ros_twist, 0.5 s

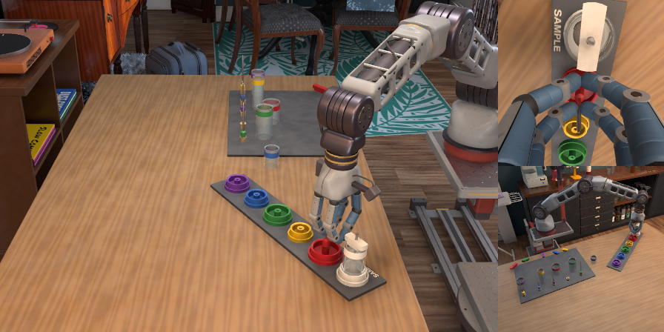R 770 571 77, 0 0 -100, 75 66 0, 0, tips 18 -6 146, 18 7 146, -18 6 147, -18 -11 147. Base. Camera 943 1577 772, -1 -88 -48, -100 0 1

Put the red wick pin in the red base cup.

twist: {linear: {x: 0.000, y: 0.000, z: -0.003}, angular: {x: 0.00, y: 0.00, z: 0.00}}
gripper: {position: 0.003}
thumb: {thumb_x: 0.000, thumb_y: -0.018, thumb_z: 0.002}
index: {index_x: 0.000, index_y: 0.017, index_z: 0.004}
middle: {middle_x: 0.000, middle_y: 0.020, middle_z: 0.004}
ring: {ring_x: 0.000, ring_y: -0.014, ring_z: 0.004}
cmd_vel: {linear: {x: 0.000, y: 0.000}, angular: {z: 0.000}}
